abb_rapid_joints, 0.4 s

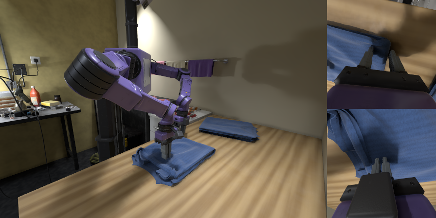R joints 78 88 59 143 -106 -78 -53, 267 -292 857, 1 0 -100, 66 75 1, 10. L joints 81 11 67 103 -81 -72 73, 333 -67 848, -10 -10 -99, 65 74 -14, 46. Torso joints 829. Base. Camera 293 -882 1230, -6 96 -26, 100 7 1
T_ROB_R: MoveAbsJ [78.0,88.0,58.6,142.7,-106.3,-77.7,-53.2], vmax, fine, tool0;
T_ROB_R: g_MoveTo 9.8;
T_ROB_L: MoveAbsJ [80.8,11.2,66.7,103.2,-80.8,-71.8,73.2], vmax, fine, tool0;
T_ROB_L: g_MoveTo 45.6;
Set_torso [829.4];
Set_base [0.0,0.0,0.0];

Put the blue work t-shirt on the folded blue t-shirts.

T_ROB_R: MoveAbsJ [77.2,88.2,57.6,142.1,-108.3,-76.3,-53.6], vmax, fine, tool0;
T_ROB_R: g_MoveTo 9.9;
T_ROB_L: MoveAbsJ [80.1,11.1,66.4,102.6,-81.5,-71.3,72.9], vmax, fine, tool0;
